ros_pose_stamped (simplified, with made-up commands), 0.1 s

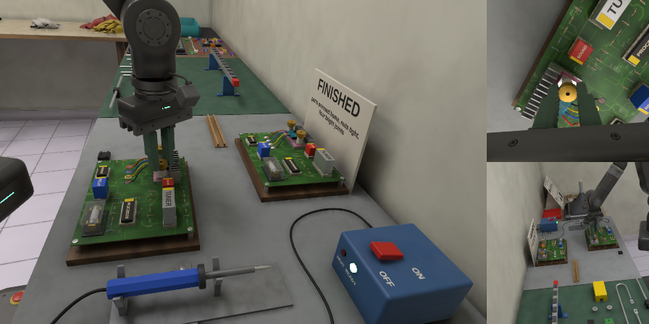R 431 129 74, 0 0 -100, -55 -83 0, 19. Base. Camera 613 -329 361, -7 86 -51, 99 12 7
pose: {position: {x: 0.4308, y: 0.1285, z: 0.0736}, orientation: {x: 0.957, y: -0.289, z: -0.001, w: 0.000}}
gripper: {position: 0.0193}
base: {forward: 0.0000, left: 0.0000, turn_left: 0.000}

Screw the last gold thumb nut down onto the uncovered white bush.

pose: {position: {x: 0.4313, y: 0.1289, z: 0.0741}, orientation: {x: 0.861, y: -0.508, z: -0.001, w: 0.001}}
gripper: {position: 0.0003}
base: {forward: 0.0000, left: 0.0001, turn_left: 0.000}
